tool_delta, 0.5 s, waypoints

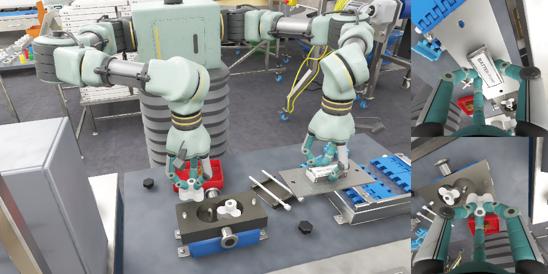R -49 426 509, 0 100 1, -79 -1 61, 14, tips 0 -14 146, 13 8 146, -13 7 147. L 265 434 559, 0 100 0, 23 0 -97, 24, tips 0 39 146, 6 -8 142, -8 -8 142. Base. Camera 590, -2 52 85, 100 4 0

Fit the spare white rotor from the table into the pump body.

R493456521501500519486t500514493i481489488m519487487 L500500497499500500485t500468486i500520494m501520493 B500500500
